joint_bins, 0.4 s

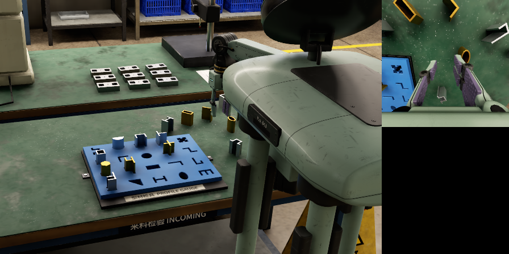R joints 46 107 -94 72 -73 91 22, 831 -96 82, 0 0 -100, 7 -100 0, 38. Torso joints 620. Base. Camera -737 597 851, 84 -31 -44, -33 -94 4

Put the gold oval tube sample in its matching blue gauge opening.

131 124 125 109 124 130 103 81 128 128 128 128
